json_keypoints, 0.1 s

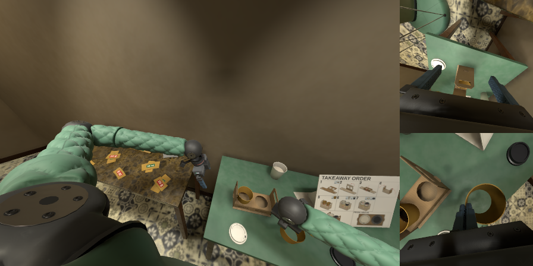R 520 -203 154, 24 -21 -95, -37 -92 11, 3. L 523 205 234, 9 -32 -94, 96 27 0, 110. Base. Camera 137 41 875, 69 36 -63, 47 -89 0
{"right": {"points": [491.7, -177.3, 267.8, 524.3, -192.3, 152.7, 515.7, -213.3, 155.3]}, "left": {"points": [512.6, 244.3, 346.6, 585.9, 222.7, 233.6, 461.0, 188.3, 233.5]}, "base": [0.0, 0.0, 0.000]}

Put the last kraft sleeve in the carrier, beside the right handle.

{"right": {"points": [502.4, -128.5, 280.6, 534.1, -145.1, 165.6, 526.5, -163.5, 167.9]}, "left": {"points": [512.7, 244.9, 346.6, 586.0, 223.2, 233.7, 461.1, 188.9, 233.5]}, "base": [0.0, 0.1, 0.000]}
